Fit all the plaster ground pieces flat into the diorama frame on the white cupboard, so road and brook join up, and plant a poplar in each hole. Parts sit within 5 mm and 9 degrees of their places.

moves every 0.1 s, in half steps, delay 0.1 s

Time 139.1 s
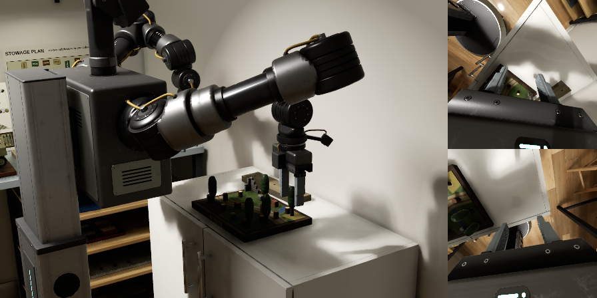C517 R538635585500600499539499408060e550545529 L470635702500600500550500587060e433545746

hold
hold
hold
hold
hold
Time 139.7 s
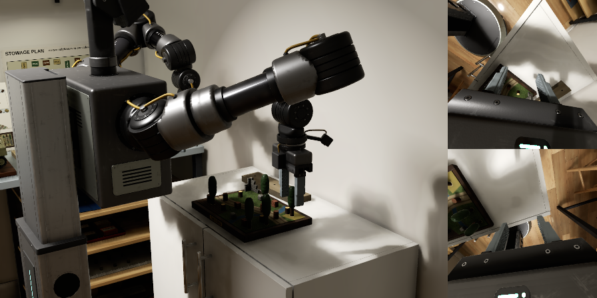C517 R538635585500600499539499408060e550545529 L470635702500600500550500587060e433545746

done
